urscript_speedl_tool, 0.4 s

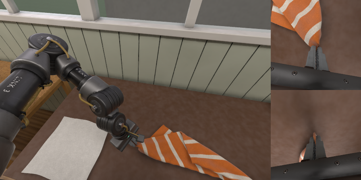R 491 575 47, -35 93 15, -23 7 -97, 3. L -8 563 220, 34 94 3, -61 24 -75, 4. Base. Head 9 46. Camera 627, 0 72 70, 100 0 0

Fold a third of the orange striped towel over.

speedl(in_tool([0.001, 0.007, 0.004, 0.00, 0.00, 0.00]), a=5) # right
rq_move(244) # right
speedl(in_tool([0.003, 0.006, 0.003, 0.00, 0.00, 0.00]), a=5) # left
rq_move(248) # left
set_base([0.000, 0.000, 0.000])
set_head([0.00, 0.00])
